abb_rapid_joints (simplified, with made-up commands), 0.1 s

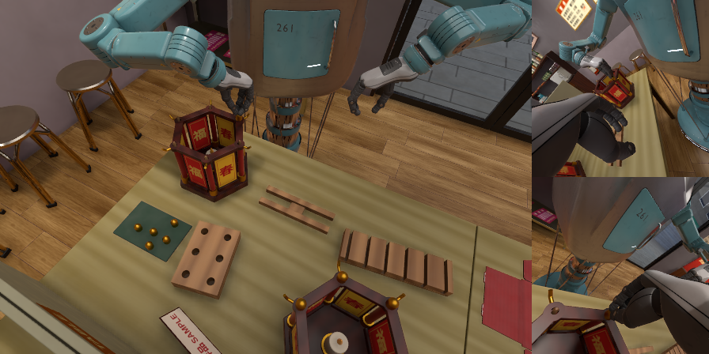R joints 52 55 -48 124 104 -86 -57, 314 -176 1000, 0 1 -100, -46 89 1, 0, tips 15 42 124, 24 50 125, 6 49 124. L joints 81 59 -75 125 102 -63 -30, 359 141 1033, 0 0 -100, 2 100 0, 30, tips 15 -25 125, 24 -69 125, 7 -69 125. Torso joints 343. Base. Camera 907 -156 1500, -60 6 -80, 7 100 3
T_ROB_R: MoveAbsJ [52.1,55.0,-47.7,123.8,104.2,-85.8,-56.9], v10, fine, tool0;
T_ROB_R: g_MoveTo 0.0;
T_ROB_R: Set_thumb [15.3,41.8,124.2];
T_ROB_R: Set_index [23.9,50.2,125.0];
T_ROB_R: Set_middle [6.3,49.3,124.3];
T_ROB_L: MoveAbsJ [80.7,58.5,-75.3,124.6,101.9,-63.0,-29.7], v10, fine, tool0;
T_ROB_L: g_MoveTo 29.8;
T_ROB_L: Set_thumb [14.9,-24.6,124.6];
T_ROB_L: Set_index [24.0,-69.4,125.4];
T_ROB_L: Set_middle [7.0,-69.3,125.5];
Set_torso [343.1];
Set_base [0.0,0.0,0.0];

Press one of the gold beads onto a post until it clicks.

T_ROB_R: MoveAbsJ [50.7,55.2,-48.3,123.2,102.9,-85.2,-58.4], v60, fine, tool0;
T_ROB_R: g_MoveTo 0.1;
T_ROB_R: Set_thumb [16.3,47.8,122.2];
T_ROB_R: Set_index [22.9,46.2,124.0];
T_ROB_R: Set_middle [6.0,49.2,124.2];
T_ROB_L: MoveAbsJ [80.7,58.4,-75.3,124.4,101.9,-63.1,-29.7], v10, fine, tool0;
T_ROB_L: g_MoveTo 30.2;
T_ROB_L: Set_thumb [15.1,-24.5,124.6];
T_ROB_L: Set_index [23.9,-70.1,125.3];
T_ROB_L: Set_middle [6.9,-70.0,125.5];
